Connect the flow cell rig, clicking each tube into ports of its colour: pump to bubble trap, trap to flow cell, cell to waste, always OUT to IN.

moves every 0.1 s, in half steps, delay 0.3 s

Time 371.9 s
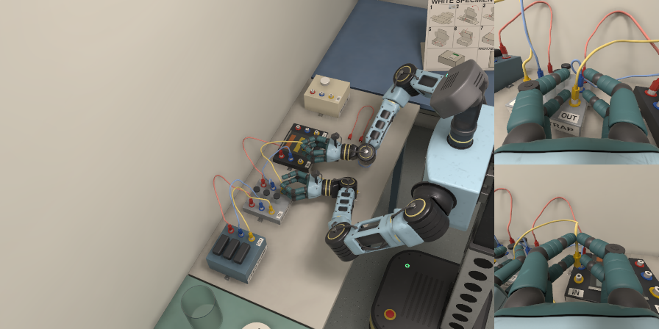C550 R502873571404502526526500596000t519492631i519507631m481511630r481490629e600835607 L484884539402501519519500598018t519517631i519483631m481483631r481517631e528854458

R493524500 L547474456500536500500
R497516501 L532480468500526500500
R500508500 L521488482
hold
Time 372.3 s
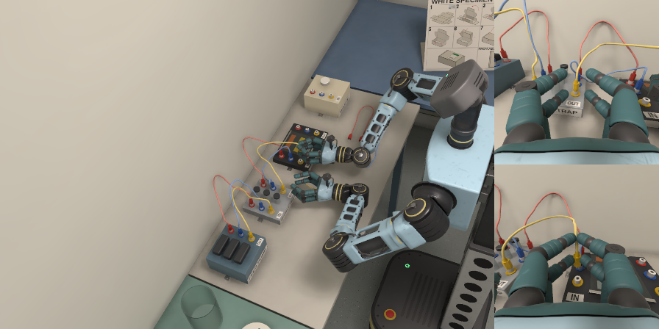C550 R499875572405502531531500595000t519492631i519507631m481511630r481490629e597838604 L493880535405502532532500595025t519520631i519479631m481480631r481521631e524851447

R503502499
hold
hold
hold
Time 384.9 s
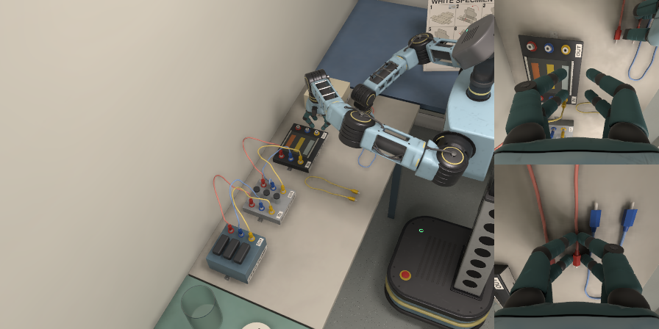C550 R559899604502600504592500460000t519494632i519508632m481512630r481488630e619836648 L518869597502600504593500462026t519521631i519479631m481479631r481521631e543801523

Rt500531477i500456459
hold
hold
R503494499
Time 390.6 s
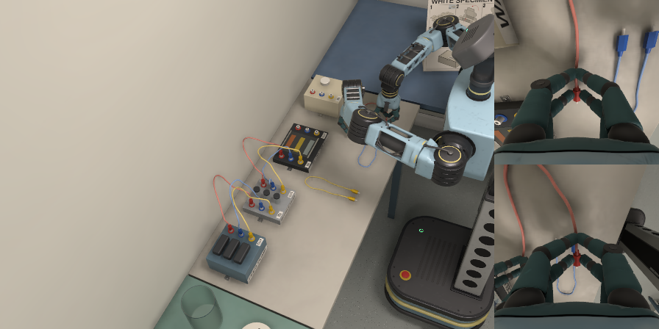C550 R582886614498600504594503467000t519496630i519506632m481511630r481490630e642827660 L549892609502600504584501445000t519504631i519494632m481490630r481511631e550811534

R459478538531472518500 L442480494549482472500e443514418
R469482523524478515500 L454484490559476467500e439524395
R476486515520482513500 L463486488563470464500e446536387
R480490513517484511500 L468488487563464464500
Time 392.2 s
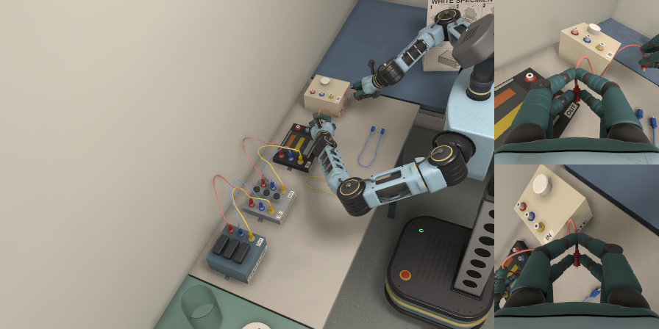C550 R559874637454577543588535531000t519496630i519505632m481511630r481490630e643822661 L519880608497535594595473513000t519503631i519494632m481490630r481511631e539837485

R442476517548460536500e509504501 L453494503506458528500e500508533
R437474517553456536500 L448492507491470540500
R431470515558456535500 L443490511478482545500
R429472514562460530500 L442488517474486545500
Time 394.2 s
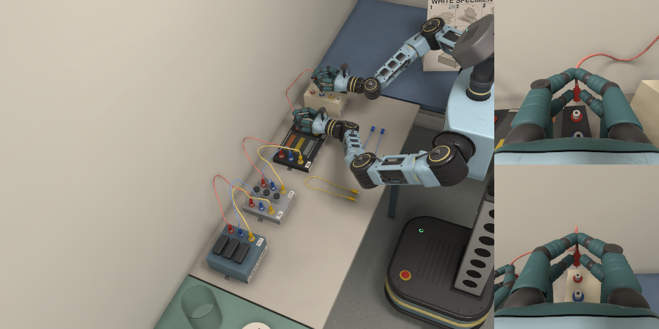C550 R520857648411502546546500589000t519497630i519505632m481511630r481490630e631828657 L497879617414502552552500586000t519503631i519494632m481490630r481511631e552847519

L507510493
L503512495
L502514497
L502514497
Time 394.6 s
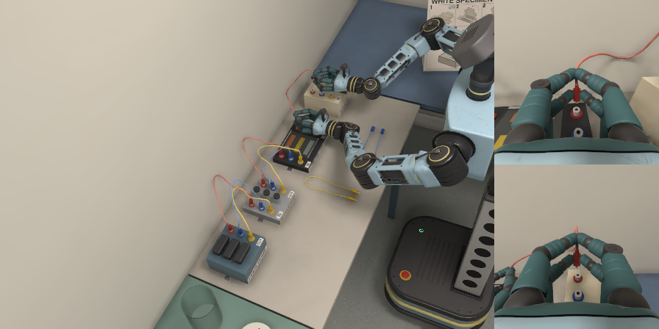C550 R520858648411502546546500589000t519497630i519505632m481511630r481490630e631828657 L498880617414502552552500586000t519503631i519494632m481490630r481511631e552847519

L502512497500498500500
L502510497
L502508497
L505506496
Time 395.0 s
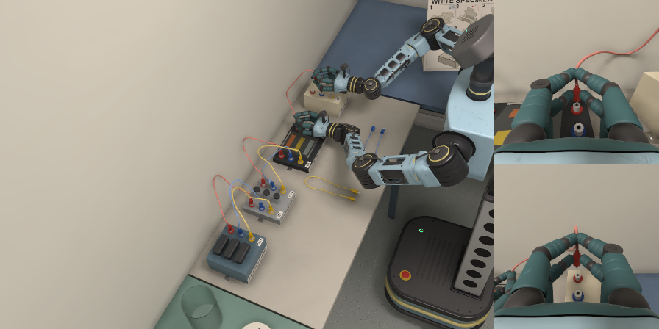C550 R520858648411502546546500589000t519497630i519505632m481511630r481490630e631828657 L498883616414502552552500586000t519503631i519494632m481490630r481511631e554848519

L509508494
R501500498 L508510495
L506512494
L505518496
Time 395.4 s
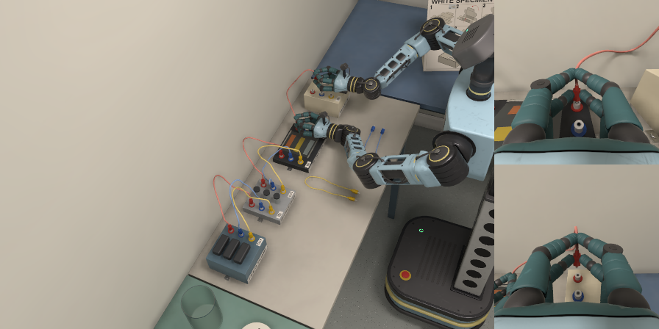C550 R520857648411502546546500589000t519497630i519505632m481511630r481490630e631828657 L499884616414501551551500586000t519503631i519494632m481490630r481511631e555849520

L504522498
L504528498
L502530497
hold
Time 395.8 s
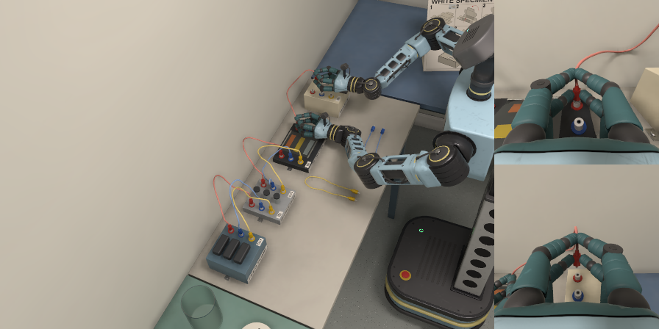C550 R520857648411502546546500589000t519497630i519505632m481511630r481490630e631828657 L499885616414500551551500586000t519503631i519494632m481490630r481511631e555849520

hold
hold
hold
L502510497
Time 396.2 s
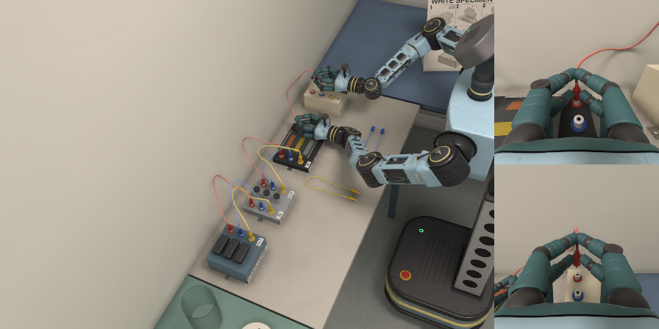C550 R520857648411502546546500589000t519497630i519505632m481511630r481490630e631828657 L499886616414500551551500586000t519503631i519494632m481490630r481511631e557850522

L502500497
L502494497
L502492497
L502492497
hold
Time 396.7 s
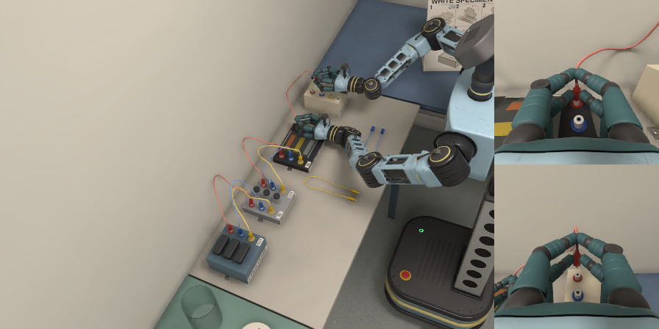C550 R520858648411502546546500589000t519497630i519505632m481511630r481490630e631828657 L499886616414500551551500586000t519503631i519494632m481490630r481511631e556850521

hold
hold
hold
L502496497
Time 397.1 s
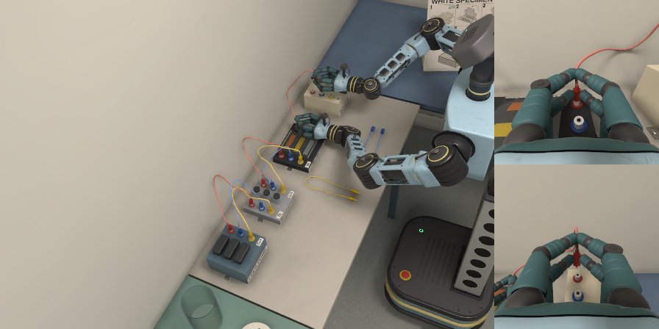C550 R520858648411502546546500589000t519497630i519505632m481511630r481490630e631828657 L499886616414502551551500586000t519503631i519494632m481490630r481511631e555850520

hold
hold
hold
Lt499471478i500543461m500541467r500458467
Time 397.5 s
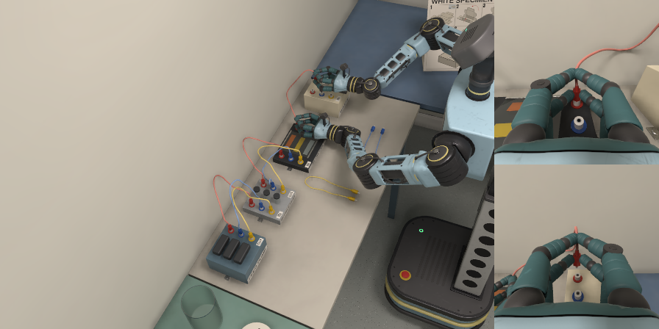C550 R520858648411502546546500589000t519497630i519505632m481511630r481490630e631828657 L499886616414502551551500586000t519503631i519494632m481490630r481511631e555850520

Lt500483488i500530478m500529482r500470482
Lt500503497i500504494m500506496r500493496
Lt500512500i500489499m500494500r500505500
Lt500513501i500487500m500493501r500506500
Li500488501m500494501
Lt500503501i500495501m500497501
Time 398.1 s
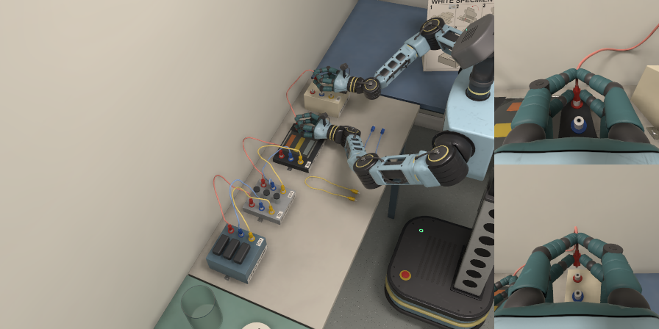C550 R520858648411502546546500589000t519497630i519505632m481511630r481490630e631828657 L499886616414502551551500586000t519507630i519494630m481488630r481512631e555850520

Lm500499500r500501500
R498500499502502501500 L507498493t500499500
R496502500502510501500 L524490485i500501500m500501500r500499500
R490504501502524501500 L537480469500502500500t500504500i500497500m500497500r500503500
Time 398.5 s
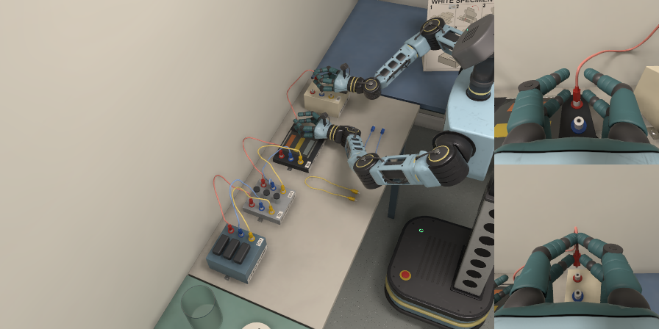C550 R520858648411502546546500589000t519497630i519505632m481511630r481490630e631828657 L499885616414502551551500586019t519518631i519483631m481483631r481517631e555849520

R483506501503540502500 L535468444500506500500
R478510500504556505500 L523456422502512501500
R478516500504566505500 L505446406502520501500m500498500r500502500
R482520498504566505500 L498438399502524501500i500499500
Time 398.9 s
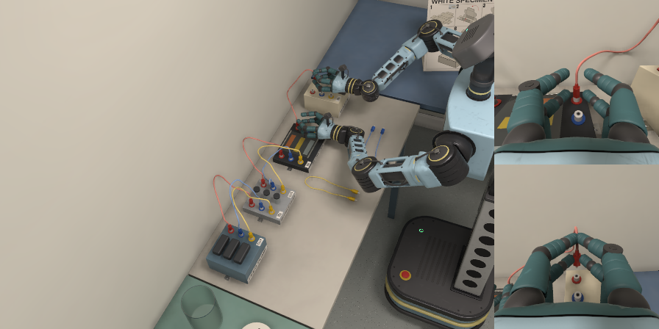C550 R519858649415501553553500585000t519497630i519505632m481511630r481490630e629829656 L503884613414502552552500586021t519519631i519482631m481482631r481518631e553850517

R490522496503554502500 L505434403500524500500
R497522493502536501500 L514438419502520501500
R503514495500520500500 L514454445502514501500
R504508498 L510472469
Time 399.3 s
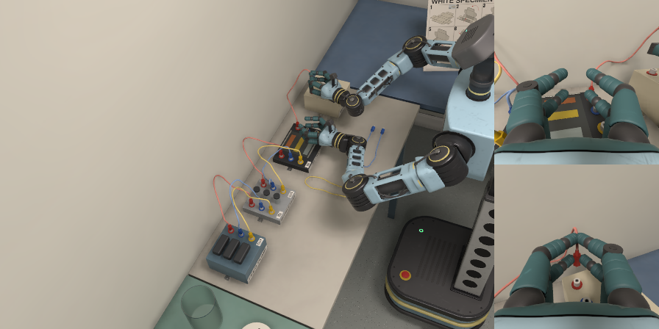C550 R515861650438498579579500562000t519497630i519505632m481511630r481490630e614835644 L504875598421502561561500579025t519521631i519480631m481479631r481521631e544846497

R503504502
R502502501
hold
hold
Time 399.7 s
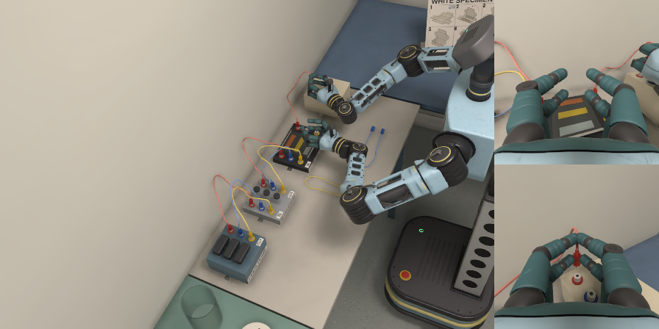C550 R515864649448497586586500552000t519497630i519505632m481511630r481490630e608839636 L506868589426502567567499574026t519521631i519479631m481479631r481521631e541840482

hold
hold
hold
R503496502
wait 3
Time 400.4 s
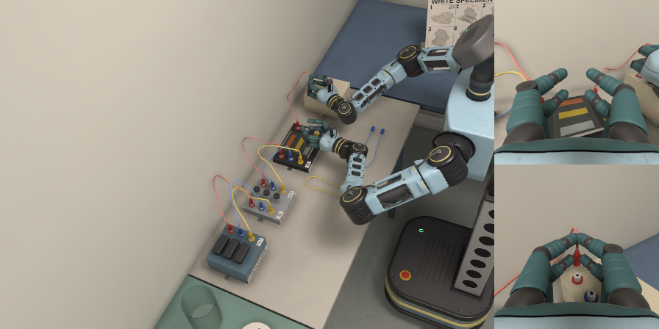C550 R515864650449497586586500551000t519497630i519505632m481511630r481490630e608839636 L506868589426501567567500574026t519521631i519479631m481479631r481521631e541840481

R503508499
R503516499
R503522499
R501520498501500503500
R501518498
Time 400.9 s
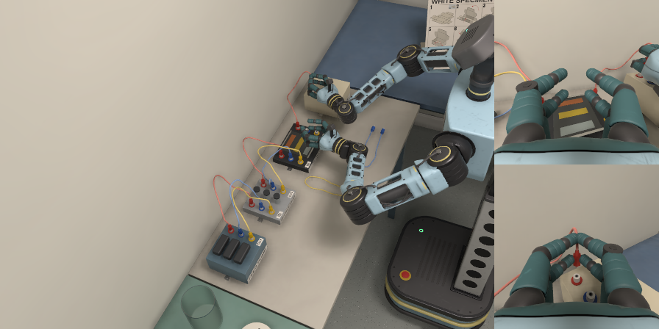C550 R515864650449497586586500551000t519497630i519505632m481511630r481490630e608839636 L506868589426501567567500574026t519521631i519479631m481479631r481521631e541840481

R503514499
R504510498500500500500
R503508499
R502506497495500497500
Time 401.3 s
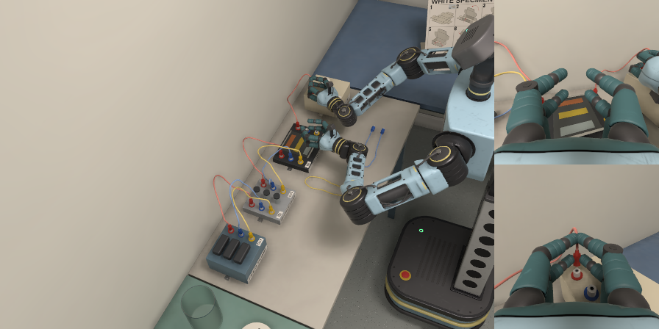C550 R515868650449497586586500551000t519497630i519505632m481511630r481490630e607841634 L506868589426501567567500574026t519521631i519479631m481479631r481521631e541840481

R502506494492500495500
R502508494
R502510497
R501516498
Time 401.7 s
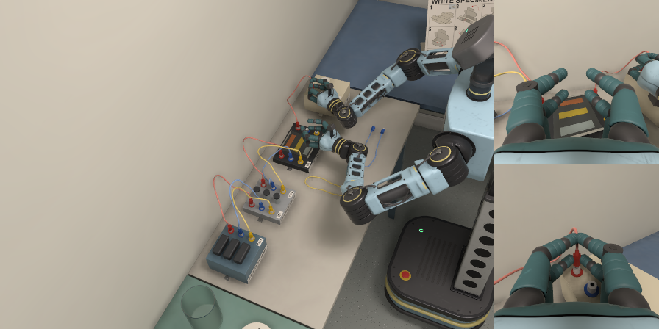C550 R516869650449497586586500551000t519497630i519505632m481511630r481490630e607841634 L506868589426501567567500574026t519521631i519479631m481479631r481521631e541840481

R501520498
R501524498
R501522498
hold
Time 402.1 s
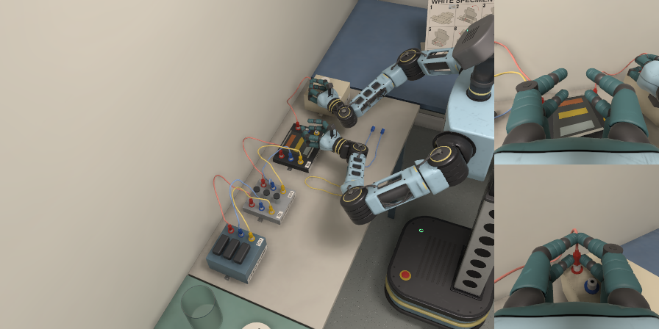C550 R516870649449500586586500551000t519497630i519506632m481511630r481490630e607841634 L507868589426501567567500574026t519521631i519479631m481479631r481521631e541840481

hold
hold
hold
R501510498 L499500502
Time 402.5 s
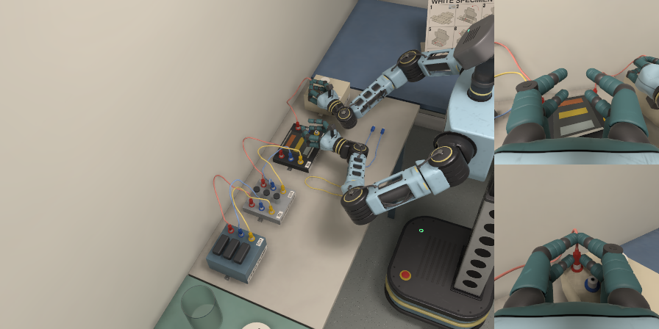C550 R516871650449499586586500551000t519497630i519506632m481511630r481490630e607842633 L507867589426501567567500574026t519521631i519479631m481479631r481521631e541840481

R501502498
R501498498
R501494498
hold
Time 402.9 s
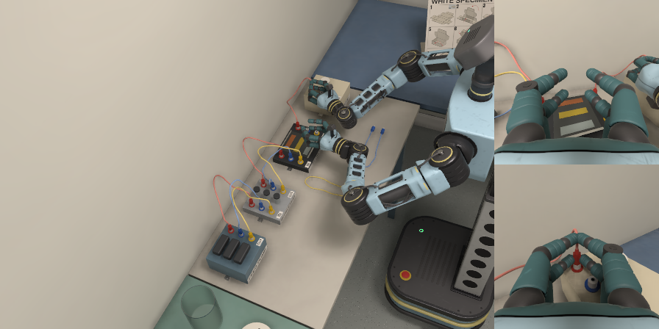C550 R516871650449500586586500551000t519497630i519506632m481511630r481490630e607842633 L507868589426501567567500574026t519521631i519479631m481479631r481521631e541840481

hold
hold
hold
hold
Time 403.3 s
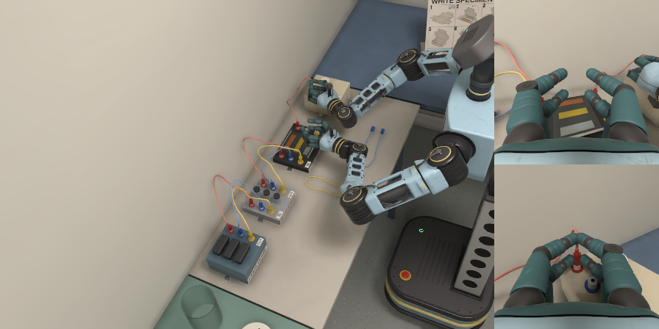C550 R515871650449501586586500551000t519497630i519506632m481511630r481490630e607842634 L506868589426501567567500574026t519521631i519479631m481479631r481521631e540840481

Rt500527480i500459464m500461470r500538471
Rt500513491i500476483m500476486r500523487
Rt500494500i500501497m500497499r500502499
Rt500487501i500511499m500505501r500494501
Rt500486501i500513500m500505501r500493501
Rt500492501i500512501m500505500r500493501
Ri500505501r500497501
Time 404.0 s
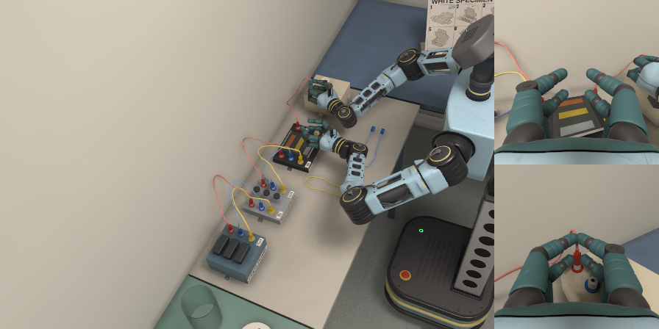C550 R515871649449501586586500551000t519493630i519507630m481513631r481489630e608842634 L506868589426501567567500574026t519521631i519479631m481479631r481521631e540840481

Ri500500501m500501500
R511494490t500501500m500499500r500501500 L504500500498502496500
R523488472500498500500i500499500 L510502499496504491500
R530482464493484503500 L517506499495506482500
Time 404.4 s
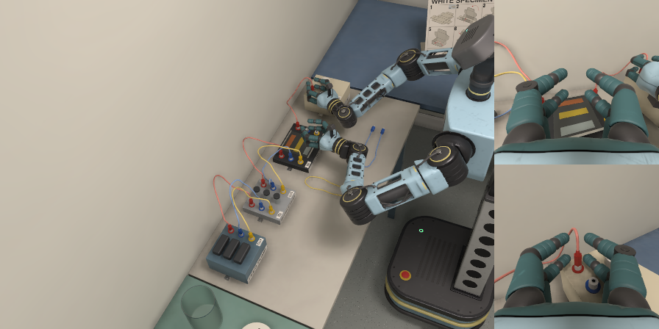C550 R515871649449501586586500551020t519483631i519518631m481518631r481482631e607841634 L506868589426501567567500574026t519521631i519479631m481479631r481521631e541840481

R531482474482462505500 L525508502496510473500
R531482489474442507500 L528510504494514465500e488468490
R533480497469430508500 L533512504491518459500e480448490
R533478500467428507500 L533514504490518453500e475430494
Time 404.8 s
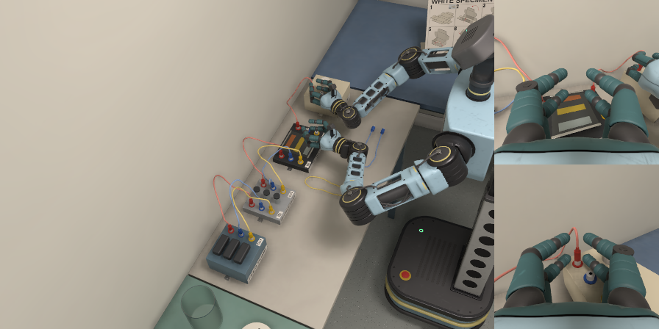C550 R518869645444503583583502556018t519483631i519517631m481517631r481483631e609841636 L508869589428508569568497573026t519521631i519479631m481479631r481521631e540839480

R532478502468428506500 L534518503488520448500e475420498
R531478503467432503500 L534518503491518444500e478418505
R528480504468436501500 L531518500493516441500e482420505
R527478506469440497500 L531518500495512440500e488436507
